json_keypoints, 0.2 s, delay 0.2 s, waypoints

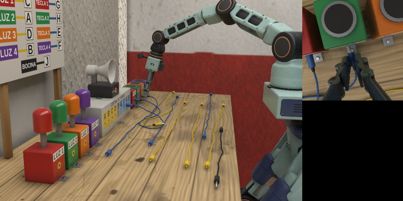R 614 -390 858, 25 1 -97, -4 -100 -2, 12. Base. Camera 353 1323 1205, 13 -97 -22, -99 -14 1
{"arm": {"points": [584.0, -390.6, 973.8, 614.3, -373.5, 857.8, 613.2, -405.9, 857.3]}, "base": [0.0, 0.0, 0.000]}

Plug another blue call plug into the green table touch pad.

{"arm": {"points": [602.3, -391.9, 973.8, 632.5, -381.2, 857.7, 631.8, -401.2, 857.4]}, "base": [-0.5, 0.0, 0.000]}
